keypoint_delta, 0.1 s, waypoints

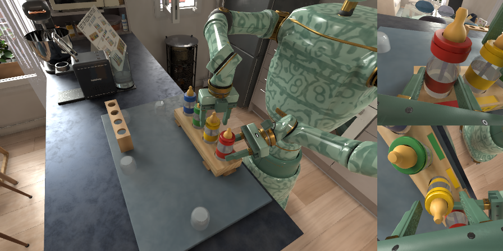R 98 435 474, 0 100 0, 98 0 18, 68. L 140 495 403, -93 34 -17, -18 0 98, 51. Base. Camera 572, 2 69 72, 100 -3 0

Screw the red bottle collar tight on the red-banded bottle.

R522496458509500472491500523 L501500501502501486499500509 B500500500
